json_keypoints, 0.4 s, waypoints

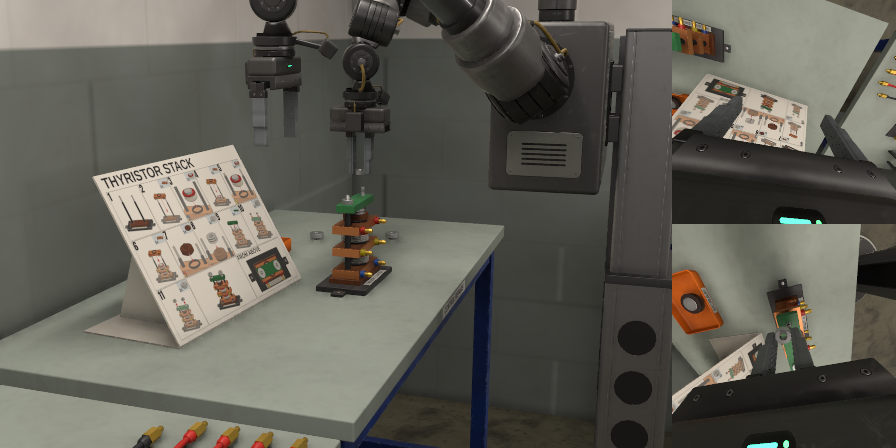R 420 -48 221, 1 -1 -100, -100 2 -1, 21. L 448 312 328, 0 0 -100, 0 100 0, 110. Base. Camera -77 1574 487, 31 -92 -22, -95 -32 0
{"right": {"points": [419.2, -47.6, 340.9, 440.2, -48.9, 221.0, 399.4, -48.1, 220.8]}, "left": {"points": [448.1, 312.2, 447.9, 448.1, 377.1, 327.8, 448.1, 247.1, 327.9]}, "base": [0.0, 0.0, 0.000]}

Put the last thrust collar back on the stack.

{"right": {"points": [414.1, -42.3, 320.5, 424.3, -42.8, 200.5, 404.3, -42.4, 200.5]}, "left": {"points": [449.1, 311.2, 448.0, 449.0, 376.2, 327.9, 449.0, 246.2, 328.0]}, "base": [0.1, 0.0, 0.000]}
